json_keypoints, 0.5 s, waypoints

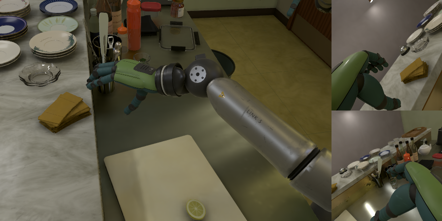R 449 -26 1272, 39 76 -52, 92 -34 19, 96, tips 15 -12 123, 21 106 124, 4 106 125, -13 107 122, -28 104 102. L 632 530 1191, 52 20 -83, -84 -6 -54, 76, tips 15 -1 124, 21 -92 125, 4 -92 125, -12 -93 121, -28 -94 107. Camera 272 963 1640, 35 -67 -66, -86 -51 6
{"right": {"points": [402.5, -117.2, 1335.0, 395.6, -6.7, 1260.8, 502.5, -45.8, 1283.2], "thumb": [14.9, -12.0, 123.1], "index": [21.1, 105.6, 124.2], "middle": [3.9, 106.3, 125.3], "ring": [-12.6, 106.7, 121.6], "little": [-28.2, 104.3, 102.2]}, "left": {"points": [570.0, 505.8, 1290.8, 591.4, 527.0, 1165.1, 672.3, 532.9, 1216.6], "thumb": [15.2, -1.1, 124.5], "index": [21.3, -92.3, 125.4], "middle": [4.0, -92.1, 125.0], "ring": [-12.5, -93.2, 121.5], "little": [-28.2, -94.3, 107.4]}}

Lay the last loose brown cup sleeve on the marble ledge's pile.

{"done": true}
